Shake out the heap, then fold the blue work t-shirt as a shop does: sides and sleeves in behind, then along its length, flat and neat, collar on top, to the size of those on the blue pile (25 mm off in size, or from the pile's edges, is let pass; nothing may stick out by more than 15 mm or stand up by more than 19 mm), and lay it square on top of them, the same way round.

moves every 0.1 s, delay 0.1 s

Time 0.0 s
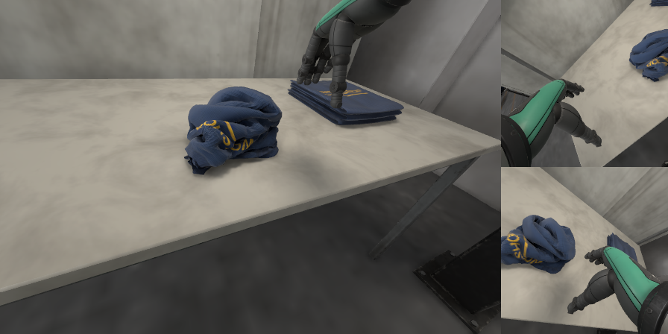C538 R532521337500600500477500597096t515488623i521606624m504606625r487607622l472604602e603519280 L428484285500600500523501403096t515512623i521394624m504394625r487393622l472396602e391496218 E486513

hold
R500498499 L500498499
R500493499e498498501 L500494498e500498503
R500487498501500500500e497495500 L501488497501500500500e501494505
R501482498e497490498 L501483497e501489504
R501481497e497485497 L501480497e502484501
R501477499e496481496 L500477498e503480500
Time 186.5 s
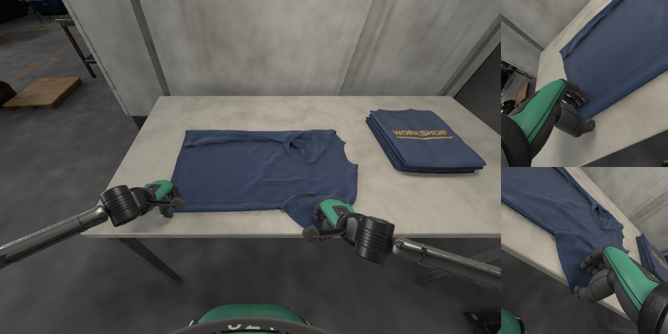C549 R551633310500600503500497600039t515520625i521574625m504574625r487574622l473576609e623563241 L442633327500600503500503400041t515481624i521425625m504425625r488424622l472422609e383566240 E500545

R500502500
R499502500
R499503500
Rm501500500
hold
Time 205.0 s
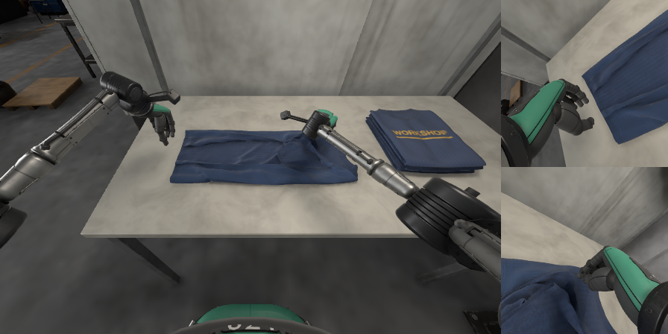C549 R564619401518593532544464582000t513554620i522549625m503547625r487548622l472549609e580572287 L434605373499599486500486401031t515476624i521430625m504430625r487430622l472428609e402566277 E500545

R503479490492485502500t500492502
R502480490491485503500t499492502i500499500m500502501
R502479491491485503500t498494501m500502501
R502479492491485503500t498494501i500501500
R502479491492485502500t498493501i500501500
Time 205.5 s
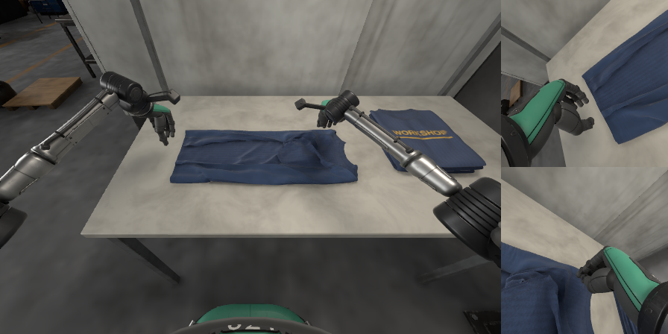C549 R565609396507598521522478595000t514551619i524550626m504547624r487551622l472553609e592568284 L434605373499599486501486401031t515476624i521430625m504430625r487430622l472428609e402566277 E500545

R502479491492485502500t497493501i501501500
R502481492492486502500m499503501
R501487495494491502500i501502501
hold
Rt496493501
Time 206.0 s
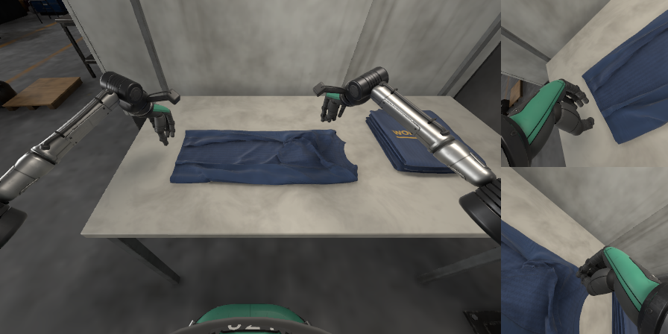C549 R566599392500600509500491600000t515549618i524550625m503547624r487551622l472553609e597562284 L434605373499599486501486401031t515476624i521430625m504430625r487430622l472428609e402566277 E500545

hold
hold
B500499502
B500497509
B500494520
B501490531
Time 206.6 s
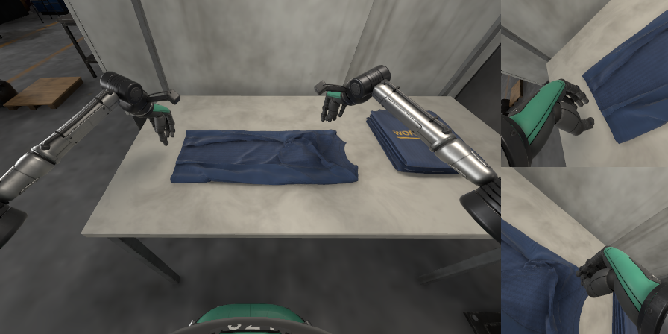C549 R566599391500600509500491600000t514547618i525552626m503547624r487551622l472553609e597562284 L434605373500599486500486401031t515476624i521430625m504430625r487430622l472428609e402566277 E500545

B502486541
B502483551
Rt496496502 B503480560
Rm500502501 B503478567
B504476574
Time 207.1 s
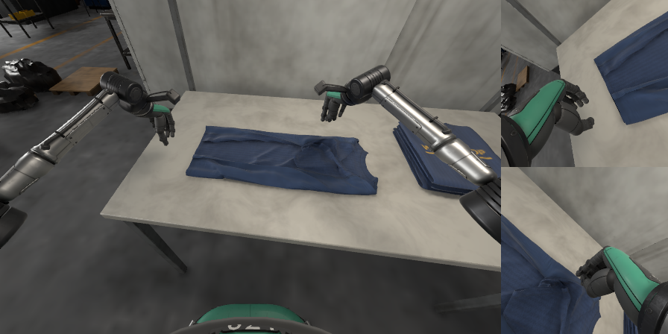C549 R566599391500600509500491600000t514547618i525552626m503548624r487551622l472553609e597562284 L434605373499599486501486401031t515476624i521430625m504430625r487430622l472428609e402566277 E500545

Ri500499500 B504474579
B504472584
R501500500 B504472586
B505472588
B505471587
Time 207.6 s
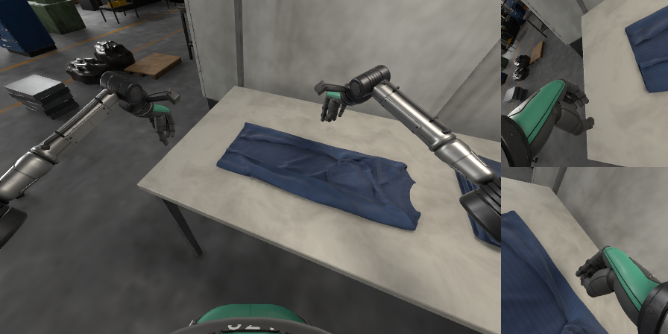C549 R566599391500600508500492600000t514547618i525552626m503548624r487551622l472553609e597562284 L434605373499599486501486401031t515476624i521430625m504430625r487430622l472428609e402566277 E500545

Ri499499500 B505472586
Rt496496502 B504473582
B504475578
B503476572
B503479565
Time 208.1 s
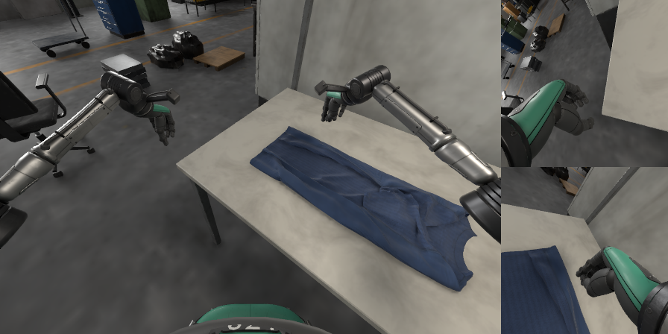C549 R566599391500600508500492600000t514547619i525551626m503548624r487551622l472553609e597562284 L434605373500599486500486401031t515476624i521430625m504430625r487430622l472428609e402566277 E500545

L500500500 B502481557
B502484548
B502487539
B501491528
B500494517
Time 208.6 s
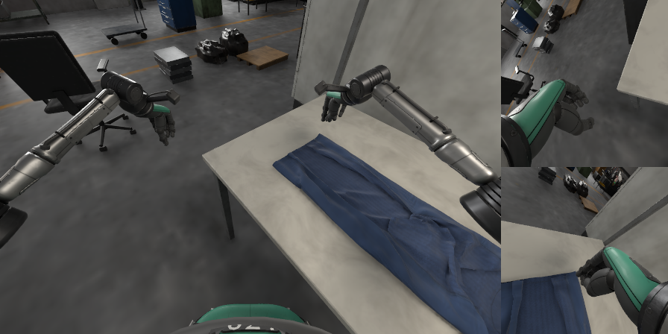C549 R566599391500600508500492600000t514547619i524551626m503548624r487551622l472553609e597562284 L434605373499599487501487401031t515476624i521430625m504430625r487430622l472428609e402566277 E500545

hold
hold
hold
hold
R503498501500497500500i501499500 L519495498502499500500t500501500i500499500m500499500r500498500l500498500
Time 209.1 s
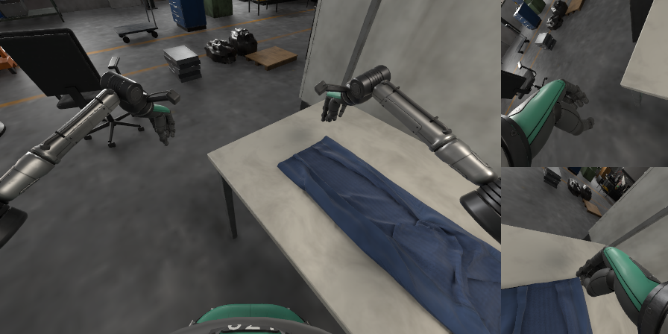C549 R566599391500600509500491600000t514547619i524551626m503548624r487551622l472553609e597562284 L434605373499599487500487401031t515476624i521430625m504430625r487430622l472428609e402566277 E500545

R507495503500494500500t496492502i500503501m500505501r500503500l500504501 L539491496503498500500t500506500i500494500m500494500r500494500l500493500
R510493504499493500500t495480503i501513502m500515502r500511500l499514502 L552488494504498500500r500494500
R510494503499493500500t495470503i500522503m500524502r500522501l500522501 L552488494504498500500
R508495503499493500500t499475501i499522501m501522500r501518500l501519499 L551488494505498500500
R508495503500492500500t501486500i499513499r501510499 L550488495505498500500
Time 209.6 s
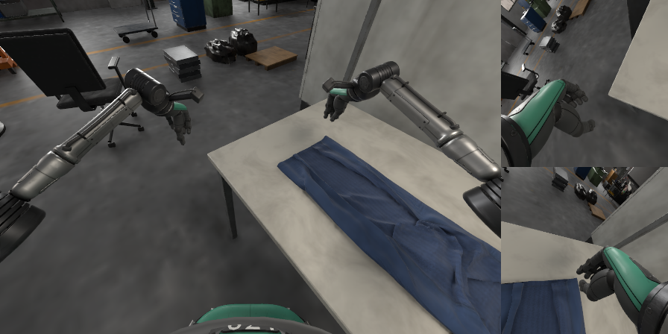C549 R569598393499600507491493599017t510530622i525561628m503562626r487562622l471566611e597561284 L451601371500600492503492400042t515482624i521424625m504424625r487424622l472421609e407568280 E500545

R508494503499492500500t502495501i499509499r500507499l501506499 L550488495504498500500
R509494503499493500500t502499502i499507498m500502500 L550488495504498500500e525500514
R509494504499493500500i498505498 L551488494504498500500e526499514
R509495504500493500500t502500501i498501498r500501500 L550488495505498500500e529498514
R509495503499493500500 L550488495504498500500e532499513
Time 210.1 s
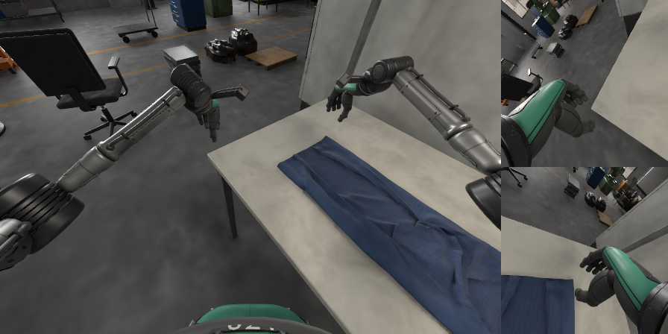C549 R573595394499600506478494597045t512516623i523578627m504576625r487577622l473579609e597558286 L476595369500600500507500400043t515482624i521424625m504424625r487423622l472421609e419569286 E500545

R509494503499493500500t501501501 L550489495504498500500e534498513
R508495503499492500500 L551493495503498500500e537497512
R507497503500491500500 L552497496501498500500e540496510
R506496503500491500500t501501500i499499499 L552499497e542493509
R506497502500491500500 L552500496500499500500
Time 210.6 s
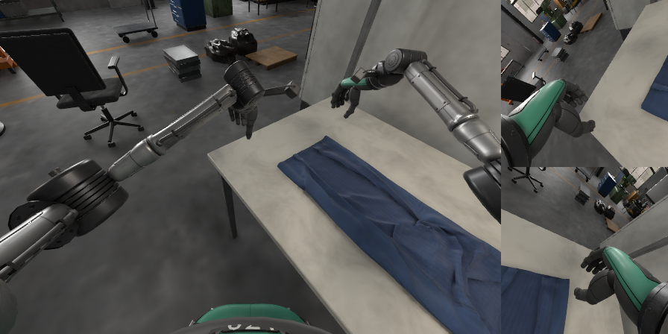C549 R577593396498600505465495594044t514517624i522577626m504576626r488577622l473579609e595555289 L502591367499600505511505401043t515482624i521424625m504424625r487423622l472421609e437568292 E500545

R507496502500492500500t501500500 L552500496
R507496502500492500500 L552499496500499500500e541480506
R507497502500491499500 L552499496500499500500e539469508
R506496503500492500500 L548499497501498499500e536466506
R503498502500495500500 L531500498e525478502
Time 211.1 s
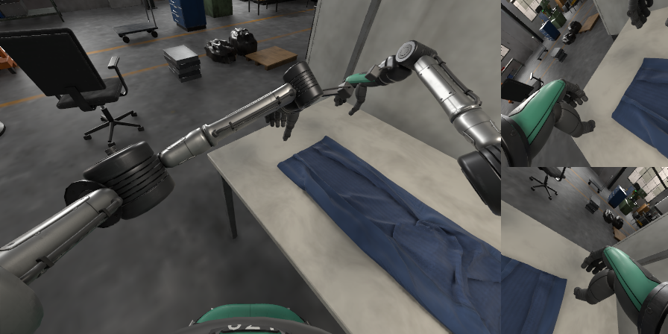C549 R580591397497600504452495587043t515518624i521576625m504576626r488577622l473579609e591551292 L528591366499600504513505401043t515482624i521424625m504424625r487423622l472421609e458559296 E500545

R501498500500498500500
hold
hold
L500499500
hold
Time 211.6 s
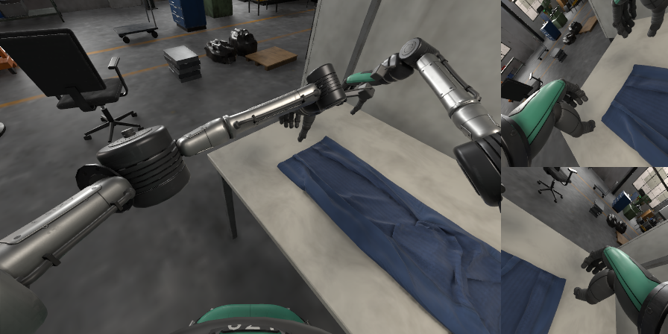C549 R581591398497600504447495585043t515518624i521576625m504576626r488577622l473579609e589549294 L536591365500600505514505401043t515482624i521424625m504424625r487423622l472421609e465554297 E500545

hold
R500503500 L500502500e501507499
R500509500e499515501 L500509500e504521497
R499519500e499528502 L500519500499500500500e506536496
R500527501e499536502 L500527500e507544495
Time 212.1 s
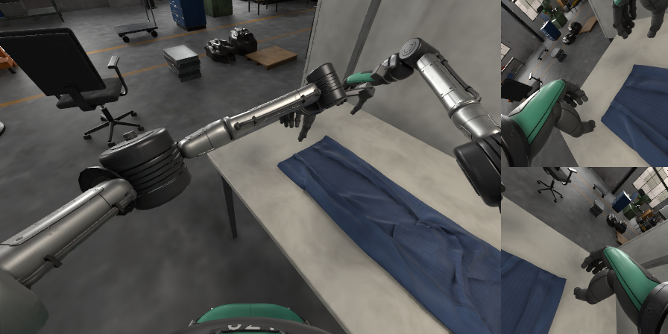C549 R581591397497600504448495585043t515518624i521576625m504576626r488577622l473579609e589550294 L536591365500600505514505401043t515482624i521424625m504424625r487423622l472421609e465556296 E500545

R501531501499500500500e500537502 L500530501e507545495
R500527501e501536502 L500527500e506541497
R499523500e503535501 L499523500e505538498
R500520499e504534501 L500520499e505536499
R500519499e504534501 L500519499e506535498
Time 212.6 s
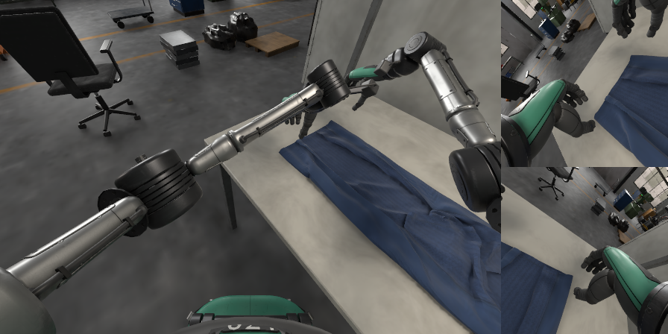C552 R581593393497600504447495585043t515518624i521576625m504576626r488577622l473579609e589555290 L536592361500600504514504401043t515482624i521424625m504424625r487423622l472421609e468564289 E500545

R500517500e503534501 L500519500e508536497
R500513500e503533502 L500514500501500501500e509535498
R500505499501500500500e502524502 L500505499e510526496
R500498499e500511501 Le507512496
hold
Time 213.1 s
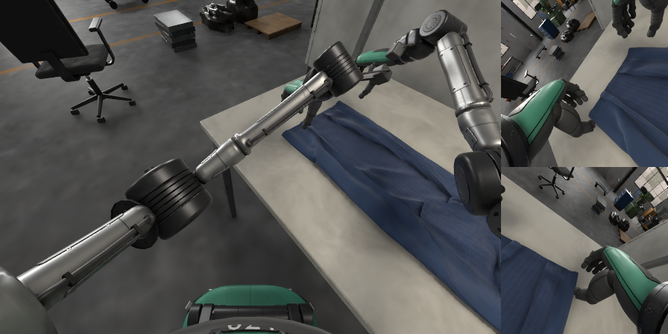C555 R581588387497600504447495585043t515518624i521576625m504576626r488577622l473579609e591559285 L536588355499600505514505401043t515482624i521424625m504424625r487423622l472421609e472568283 E500545

hold
hold
R500502501
Le497498503
L500500500e490492510
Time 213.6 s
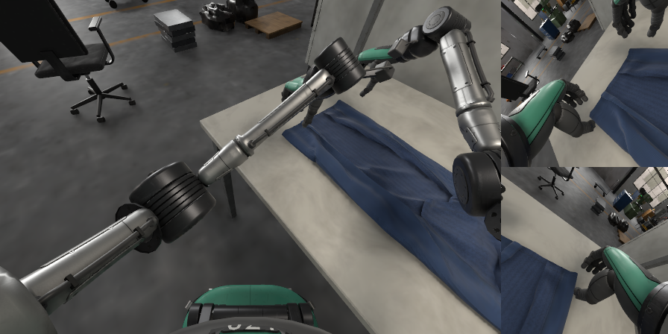C555 R581587388497600505448494585043t515518624i521576625m504576626r488577622l473579609e591559285 L536587355499600505514505401043t515482624i521424625m504424625r487423622l472421609e473569282 E500545

Le484486515
Le482481517
L500500500e483479517
Le485478515
Le490484510
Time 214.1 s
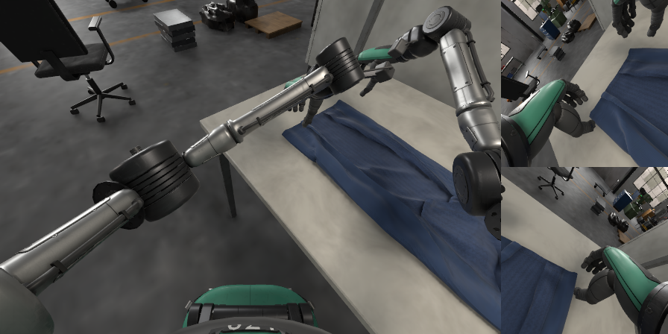C555 R581587388497600505448494585043t515518624i521576625m504576626r488577622l473579609e591559285 L536587355499600506514506401043t515482624i521424625m504424625r487423622l472421609e466562289 E500545

hold
hold
hold
hold
Re508494498
Re513490497
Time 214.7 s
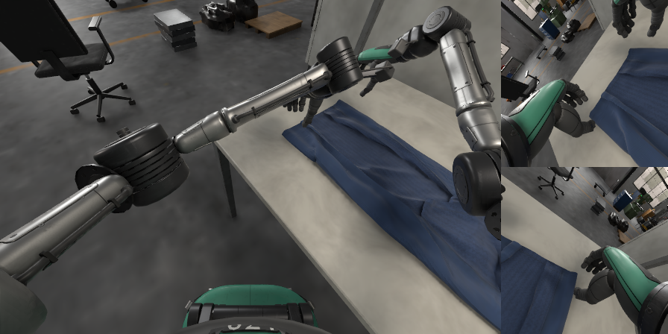C555 R581587388497600505448494585043t515518624i521576625m504576626r488577622l473579609e591559285 L536587355499600505514505401043t515482624i521424625m504424625r487423622l472421609e464558291 E500545

Re514488496
Re512489497
hold
Re505495499
hold
